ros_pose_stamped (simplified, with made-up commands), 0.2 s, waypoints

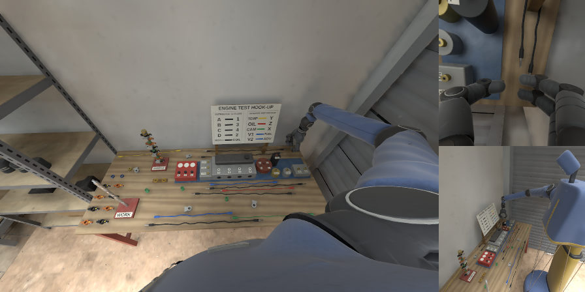R 658 -813 104, 3 4 -100, 97 -26 2, 22, tips 0 -23 158, 15 21 161, -15 21 161. Base. Camera 130 -37 988, 62 -21 -75, -33 -94 -1
pose: {position: {x: 0.6584, y: -0.8130, z: 0.1042}, orientation: {x: -0.793, y: -0.609, z: -0.026, w: 0.005}}
gripper: {position: 0.0221}
thumb: {thumb_x: 0.0000, thumb_y: -0.0231, thumb_z: 0.1584}
index: {index_x: 0.0152, index_y: 0.0214, index_z: 0.1605}
middle: {middle_x: -0.0152, middle_y: 0.0214, middle_z: 0.1605}
base: {forward: 0.0000, left: 0.0000, turn_left: 0.000}

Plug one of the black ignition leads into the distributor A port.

pose: {position: {x: 0.6711, y: -0.8024, z: 0.0910}, orientation: {x: -0.793, y: -0.609, z: -0.014, w: -0.001}}
thumb: {thumb_x: 0.0000, thumb_y: -0.0234, thumb_z: 0.1580}
index: {index_x: 0.0152, index_y: 0.0214, index_z: 0.1606}
middle: {middle_x: -0.0152, middle_y: 0.0214, middle_z: 0.1606}
